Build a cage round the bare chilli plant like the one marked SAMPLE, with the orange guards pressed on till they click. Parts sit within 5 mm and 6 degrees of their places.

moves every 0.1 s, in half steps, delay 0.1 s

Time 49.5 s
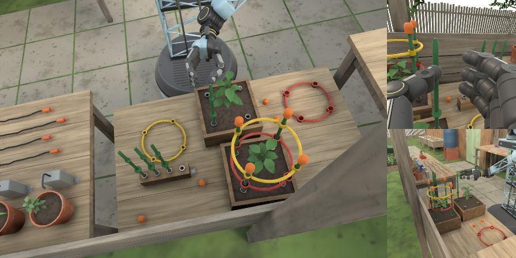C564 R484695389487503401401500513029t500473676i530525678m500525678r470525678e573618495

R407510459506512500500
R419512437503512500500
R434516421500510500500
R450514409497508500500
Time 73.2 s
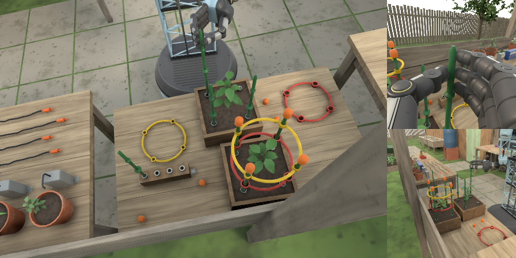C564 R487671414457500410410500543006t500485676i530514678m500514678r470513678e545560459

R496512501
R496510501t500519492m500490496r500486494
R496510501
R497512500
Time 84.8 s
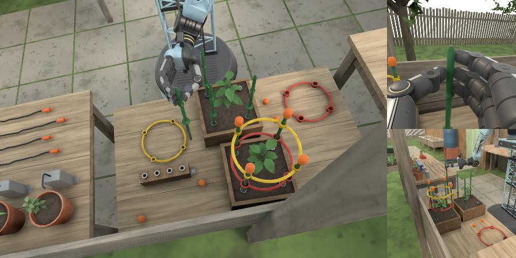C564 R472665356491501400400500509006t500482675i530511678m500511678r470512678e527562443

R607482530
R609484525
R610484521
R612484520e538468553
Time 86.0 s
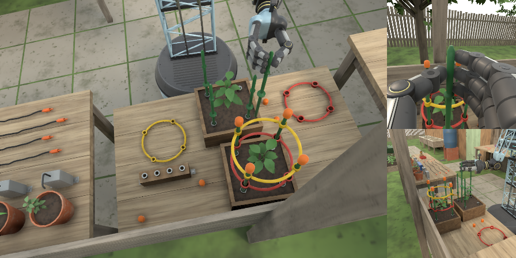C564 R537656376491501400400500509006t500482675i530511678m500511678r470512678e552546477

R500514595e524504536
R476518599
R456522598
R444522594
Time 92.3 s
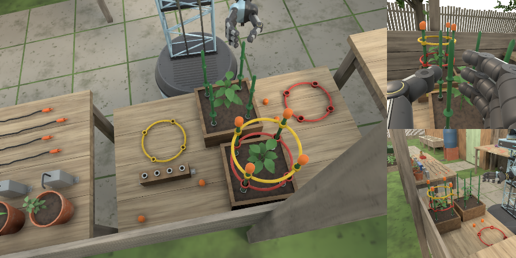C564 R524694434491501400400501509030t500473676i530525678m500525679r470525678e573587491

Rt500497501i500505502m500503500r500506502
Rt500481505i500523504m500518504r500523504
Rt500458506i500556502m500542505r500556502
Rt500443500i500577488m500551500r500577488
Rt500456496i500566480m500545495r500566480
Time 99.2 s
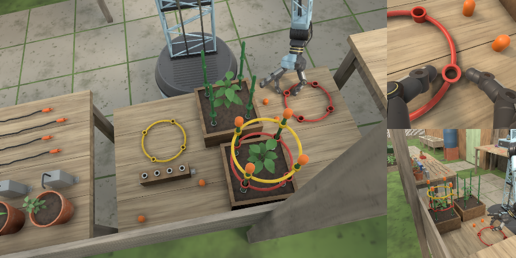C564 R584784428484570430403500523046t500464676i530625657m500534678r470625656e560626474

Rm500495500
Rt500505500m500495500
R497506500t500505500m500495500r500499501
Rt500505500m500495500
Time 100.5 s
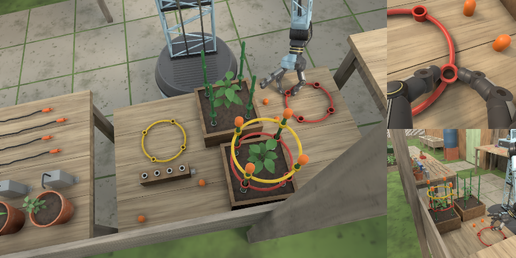C564 R584785428484570430403500522024t500471676i530620661m500519677r470625657e560627474

Ri500492506r500493506
Rt500534485i500492505
R499496499i500492505r500493506
R499484499i500492505
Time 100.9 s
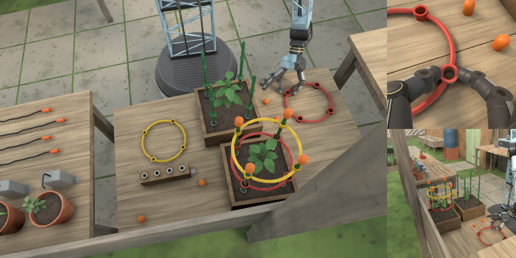C564 R584785428483570430403499523024t500472675i530610668m500519677r470624657e560627474

R500472497i500492505r500492506
R500464500i500492505r500492506
R500452500t500529488i500493503m500460478r500492506e504454490
R500446500t500524491i500493503m500467484r500492505e502448487
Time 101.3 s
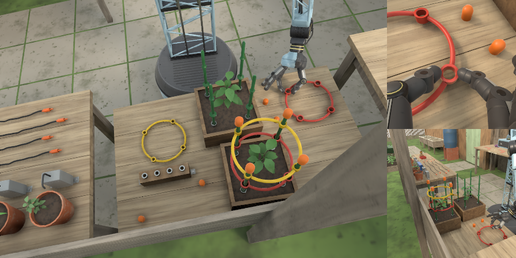C564 R584780428484570430403500522024t500472675i530601674m500519677r470615664e561622473

R500450500t500519493m500473488r500492505
R500462500t500523492i500496502m500468485r500492505
R500480500t500526490i500498501m500463481r500492505
Rt500529488m500459478r500492504
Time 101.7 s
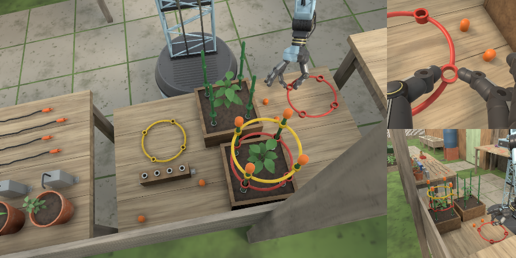C564 R583770429484570430403500522024t500472675i530594677m500519677r470605671e561612472

Rt500533486i500501499m500456474r500494503
Rt500534485m500454472r500496502
R499496501r500496502
R493484501
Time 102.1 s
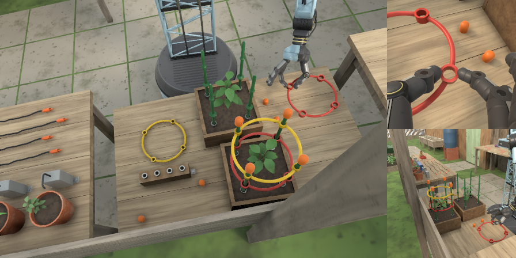C564 R584769428484570430403500523024t500472675i530593677m500519677r470597675e561611471

R484466501499502499500
R473444501e496442487
R466424502500502500500e493422482
R459408504500504500500e486408480
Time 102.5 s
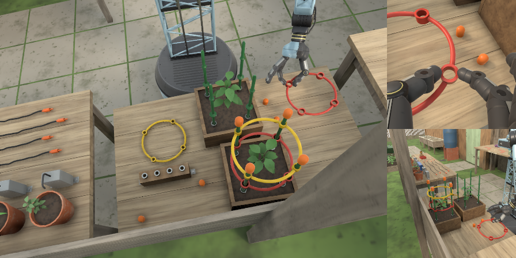C564 R581763429484569430403501523024t500472675i530594676m500519677r470595677e561604470

R455400505
R453398504499504501500
R453398504499504501500
R453400504499506501500e473400493
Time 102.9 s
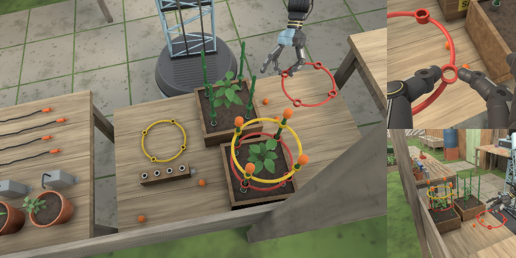C564 R572743430483569430403501525024t500472675i530594676m500519677r470595677e558583468

R453400504e468402493
R453400504501504501500e465400498
R453398504499504501500e465400504
R455398502499506501500
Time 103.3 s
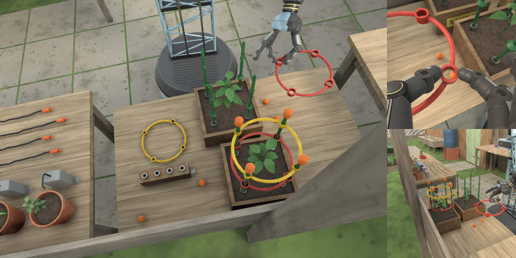C564 R562722431481569431404501527024t500472675i530594676m500519677r470595677e552562467

R453398504
R453398504500504500500
R453398504499504501500
R452400502499506501500e445406521
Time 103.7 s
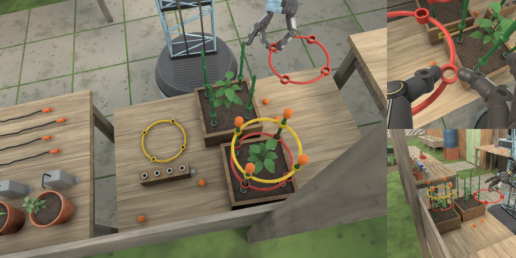C564 R552701432480569431404501529024t500472675i530594676m500519677r470595677e543541469

R450402501e439408521
R444406494500504500500
R435412488499504501500
R422428478499506501500
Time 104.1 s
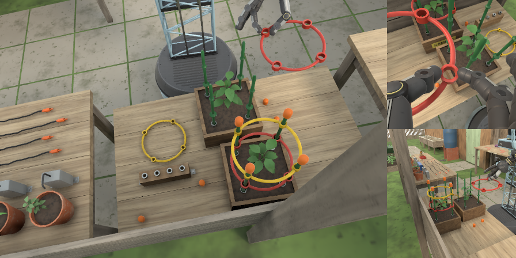C564 R542681432478569431405501531024t500472675i530594676m500519677r470595677e531521474

R416444468
R407462456
R404478451497502500500
R403492449497504500500
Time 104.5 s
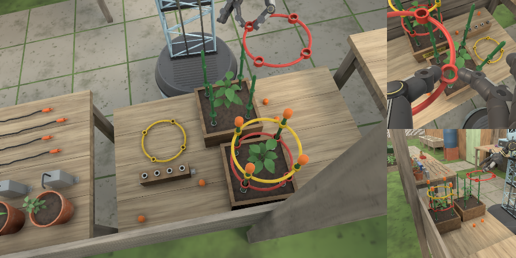C564 R525668425476569431406500533024t500472675i530594676m500519677r470595677e517508476

R404500448e447496465
R406502449e444500463
R406502458
R411502481497496500500
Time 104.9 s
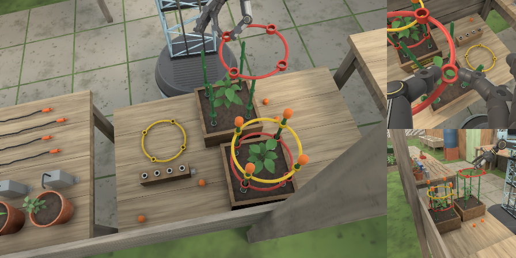C564 R505668414475568431406501535024t500472675i530594676m500519677r470595677e505507469

R419502500497492500500
R436506515497492500500
R456514518497492500500
R479522512t500531486m500456475r500499500
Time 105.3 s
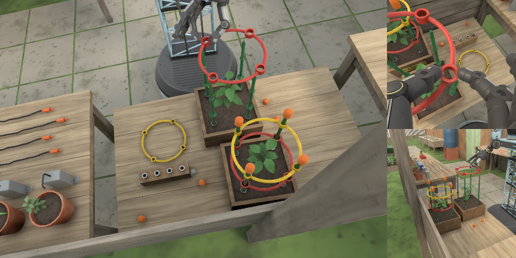C564 R488668412478567429405501531024t500472675i530594676m500519677r470595677e496507464

R493526504t500532486m500456474
R497518500t500534485m500454472
Rt500532486m500456475
Rt500526489i500499501m500463481r500499500
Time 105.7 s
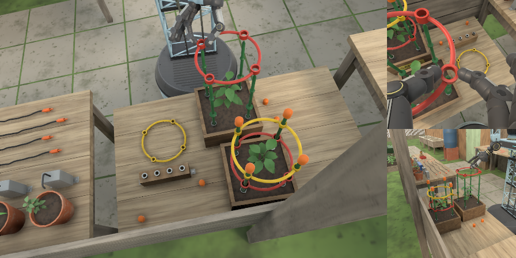C564 R485673414479566428404501529024t500472675i530594676m500519677r470593677e496512459

Rt500529488m500460478
R503500500t500534485i500501500m500454472r500501500
R503508497i500501499
R503516497t500532486m500456475
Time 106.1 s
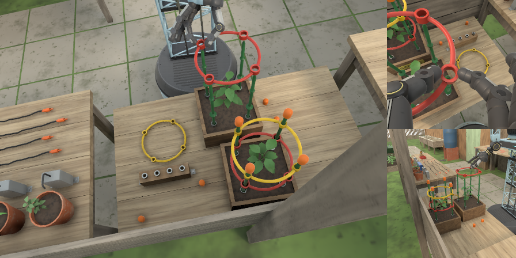C564 R485673414479566428404501529024t500472675i530594677m500519677r470593677e496512458

R503522497501500501500m500456474
R501522499t500527489i500498501m500462480r500498501
R500520500t500522492i500496502m500469486r500496501
R500522500i500498501m500468485r500498501
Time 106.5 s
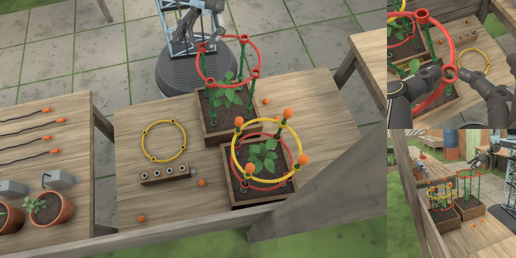C564 R486677413479567429404500529024t500472675i530594676m500519677r470594677e498516456

R500524500t500526490i500501500m500463482
R500530500t500529488i500502499m500459478r500502499
R500542500t500524491i500499500m500466483r500499500
R500554500t500519493i500496501m500473488r500497501
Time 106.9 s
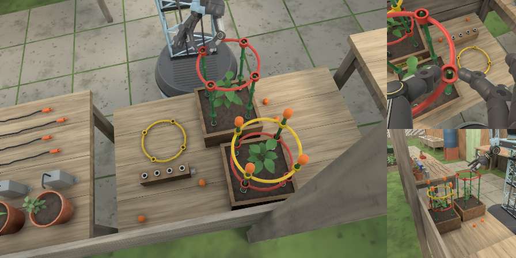C564 R486682413478567429404500529024t500472676i530593677m500519677r470592678e500521451

R500562500t500516495i500499501m500477491r500499500e508568453
R500560500i500502500r500501499e505566456
R499548501t500518494i500503499m500475489r500503499e506554469
R499536501500498497500t500518494e507540479
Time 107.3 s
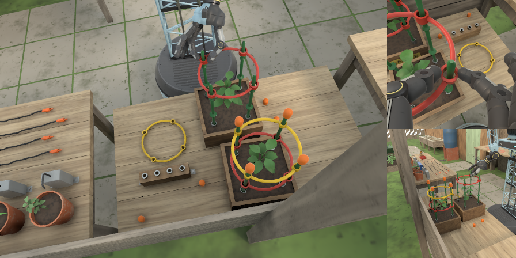C564 R486694413478567429404500529025t500471676i530592678m500519678r470591678e502535443

R501528501t500520493m500472488e504532484
R499528501t500517495m500477491e504532484
R499532499e506538483
R500540500r500501500e506544480
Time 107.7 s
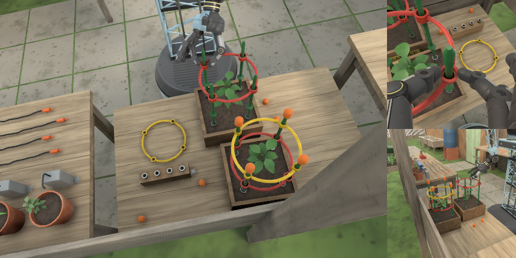C564 R486701413480567429404501528025t500472676i530593677m500519678r470594677e504542439

R500550500t500520493i500501499m500472488e509556477
R499558501t500519493m500475489e510564476
R500560500t500517494m500477490e512568478
R500560500e507568479
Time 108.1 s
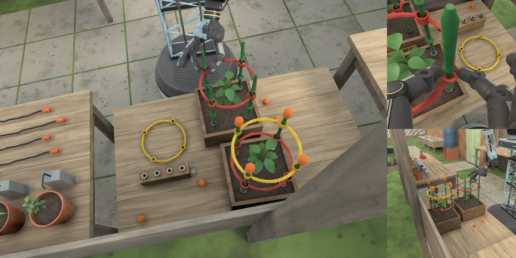C564 R486711413479567429404501528025t500471676i530594676m500519678r470595677e506553434

R500560500t500520493m500472488e506566480
R499558501t500518493m500475489e506562483
R500548500e506554489
R500536500t500522492m500470486e503540492
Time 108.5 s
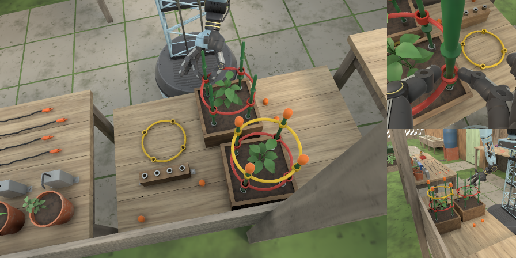C564 R486724413479567429404501528025t500472676i530594676m500519678r470595677e508567430

R499520501t500516495i500499501m500477491r500499500e500522494
Rt500518494m500475489e497508497
Rt500516494m500477490
hold
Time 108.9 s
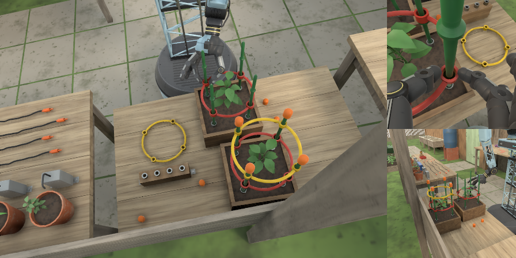C564 R486729413479567429404501528025t500472676i530594676m500519678r470594677e508573429

Ri500501500
Rm500477491r500501499
Rt500509498m500488496
R500500500t500500501i500499500m500499500r500500501
R500502500t500499500m500501500r500500501
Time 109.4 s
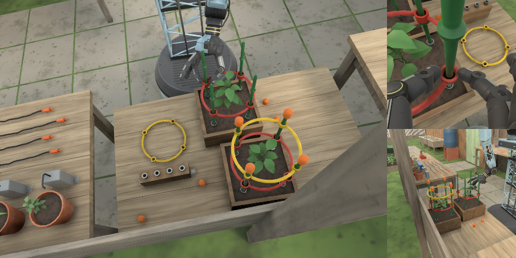C564 R486729413479567429404501528025t500471676i530595677m500520678r470594676e508573429

hold
Rt500500499r500499500
Rt500499499m500500499
Rt500495500i500502499m500505500r500502499
Rt500493500i500515492m500511500r500516491
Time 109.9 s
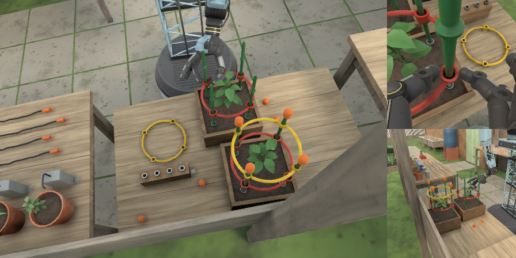C564 R486729413480567429404501528029t500469676i530594677m500522678r470593677e508573429

Rt500495500i500517491m500509500r500521488
Rt500499500i500517490m500505500r500520487
Rt500502500i500515490m500501500r500515489
Rt500503500i500513490r500511492
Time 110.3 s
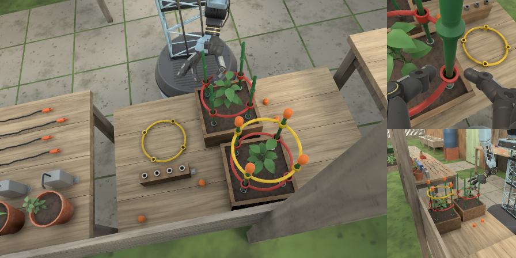C564 R486729413480567429404501528044t500464676i530610668m500531678r470613666e508573429

Rt500503500i500509492r500507494
R500490500i500505495
R500474500
R500464506i500502499r500502499
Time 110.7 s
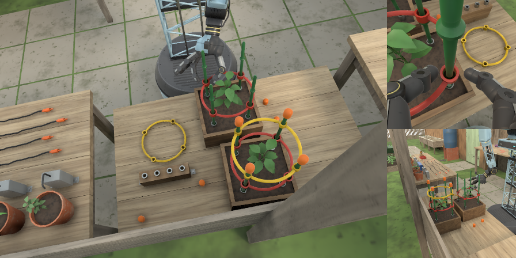C564 R486729413480567429404501528041t500467676i530623658m500531678r470623658e508572429

R497466517
R494476534e501486504
R489490555e510510502
R488496571e513528499
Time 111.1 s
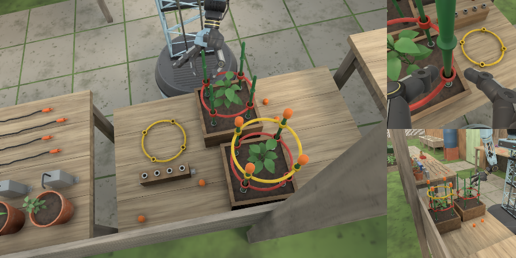C564 R485722416480567429404501528041t500467676i530625657m500531678r470625656e508566431

R488500579e520538500
R488500571e520536500
R491500551e518528502
R494500528e508518500
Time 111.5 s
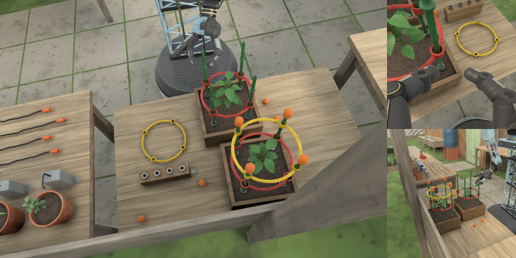C564 R483722431480567429404501528041t500467676i530625657m500531678r470625657e511572431

R497502511e506508500
Re499504499
hold
hold
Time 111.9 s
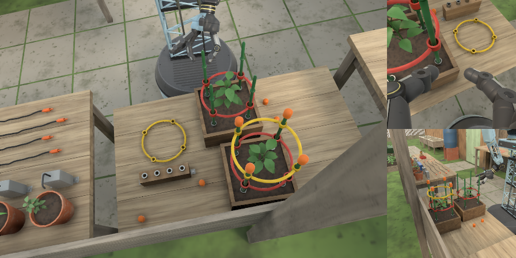C564 R482722435480567428404501528041t500467676i530625657m500531678r470625657e513575431

Rt500497501m500503501
Rt500483505m500517504
Rt500461506m500538505
Rt500448500m500546501
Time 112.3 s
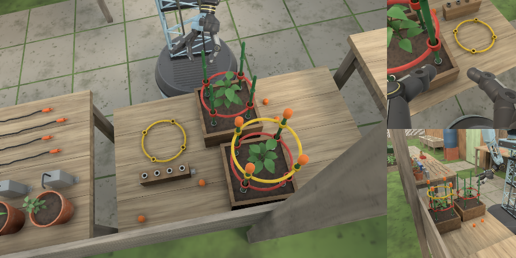C564 R482722435480567429404501528061t500458679i530625657m500542681r470625657e512575431

Rt500460496m500541495
hold
Rt500487495
hold
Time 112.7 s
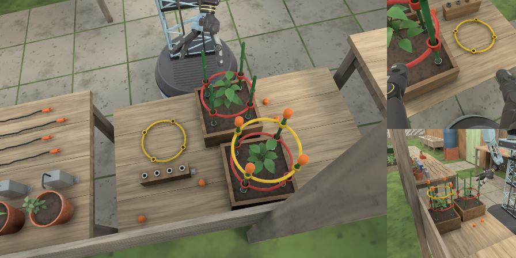C564 R482722435480567429404501528151t500414678i530625657m500588679r470625657e512575431

Rt500495498
R490502498503502500500t500501499m500496500
R476510495507502499500t500506500m500493500
R455520491511504497500t500509500m500490500
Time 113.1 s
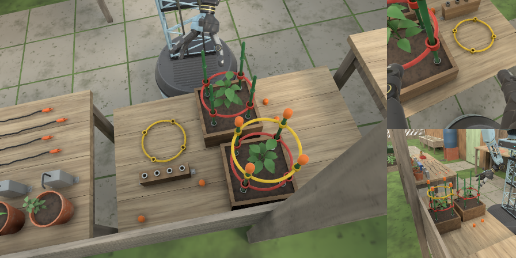C564 R481722435479568430404501529152t500410676i530625657m500587678r470625657e512575431

R432530485518506496500t500510500m500490500e421488471
R417538478524508493500t500510500m500490500
R407542468528508489500t500508500m500490500
R420536467527506490500t500506500m500490500
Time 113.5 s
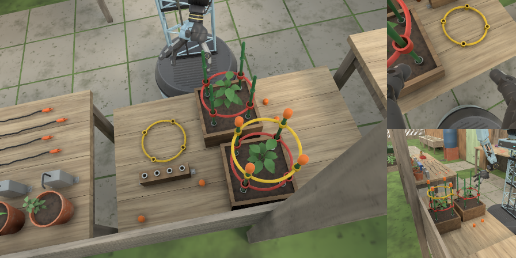C564 R466730431479577440406500533128t500422676i530625657m500574678r470625657e497573425

R444526471521502493500t500506500m500489500e408468486
R465518478514500495500t500507499m500489500e411480489
R469514480513502496500t500508499m500489500e394484492
R469514480513502496500t500508499m500489500e377484494
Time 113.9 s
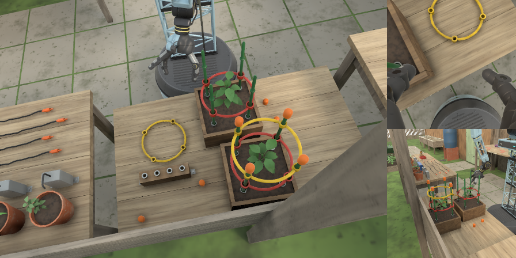C564 R455735425482585451406500535107t500430676i530625657m500560678r470625657e477568421

R468516478511502494500t500508500m500489500e376488499
R462520467516500493500t500508500m500489496e375490507
R451526456520500492500t500509500m500489491e385482511
R441530446521500490500t500510500m500489487e387488516
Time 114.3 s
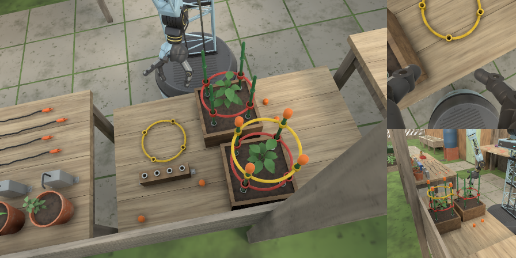C564 R448739420484590461407499536084t500439676i530625657m500546676r470625657e452566421

R436538440524502490500t500510500m500490486e388502517
R429546433526502489500t500509499m500490491e394516517
R427550428526502489500t500510494m500496496e424528510
R427552428521502490500t500510489m500497499e459540501
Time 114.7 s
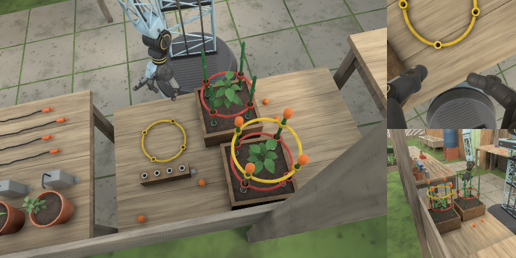C564 R434748407490597477407499537059t500450675i530625657m500532661r470625657e431566424

R432556430520502492500t500511485e500550489
R431558433516502493500t500510487m500498499
R434560433514502495500t500508493
R434558436514502495500t500503503i500498502m500490496r500498502e555584477
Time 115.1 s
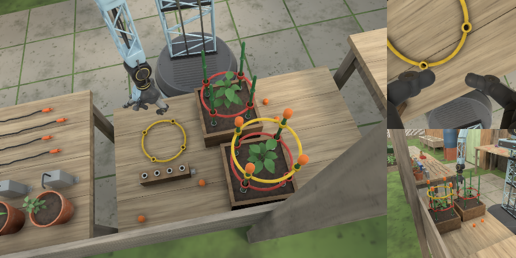C564 R420760392496599490408500539042t500465659i530625657m500530660r470625657e428577422

R441552440513502496500t500495504i500500499m500499500r500499500e540588483
R447544451510502499500t500498499i500500499m500502501
R465532464507500499500t500502497r500501499
R478520477
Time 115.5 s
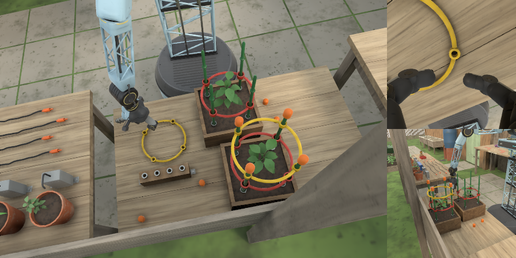C564 R408771381499600499408499540041t500464660i530621661m500528660r470620661e438594418

R487510490500500500500
Rt500503499m500499500
Rt500502499i500503497m500500501r500503497
hold
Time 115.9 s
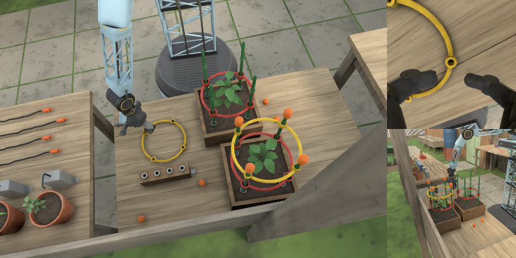C564 R406773379499600500408499540038t500467658i530619662m500529660r470622659e438600418

R500502500i500506495r500503497
R501514501m500500499e510516499
R501528501i500505496m500500499e513532499
R501542501i500503497e508546500
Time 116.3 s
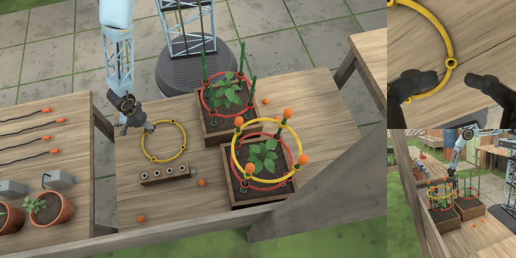C564 R406774379499600500408499540038t500468658i530623659m500529660r470622659e439601418

R497550503500502500500e499548504
R500548503e496548504
R500540503e493542504
R500530500e496532504
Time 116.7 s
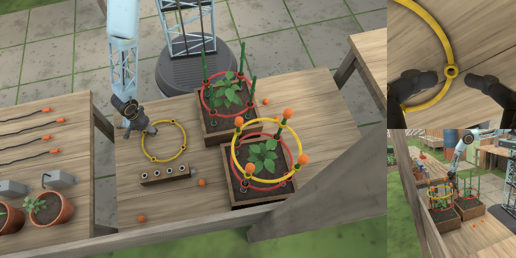C564 R406784379500600500408499540038t500468658i530625657m500529660r470622659e440611418

R500522500e496520504
R500512500e499512501
Re500504500
hold
